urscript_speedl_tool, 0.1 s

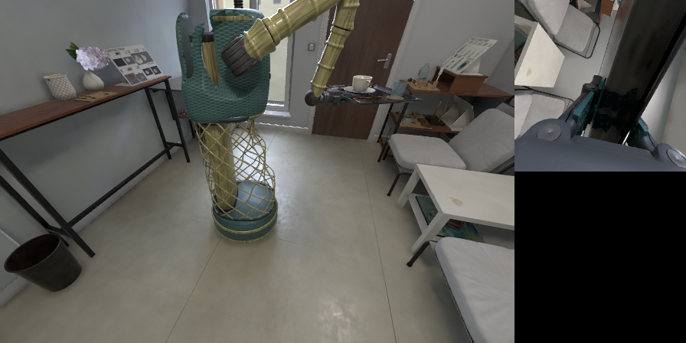R 524 355 1163, 99 4 13, 3 -100 4, 7. Base. Camera 1409, -2 60 80, 100 3 0

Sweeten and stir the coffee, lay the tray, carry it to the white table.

speedl(in_tool([0.000, 0.000, 0.000, 0.00, 0.00, 0.00]), a=5)
rq_move(255)
set_base([0.261, 0.000, 0.00])
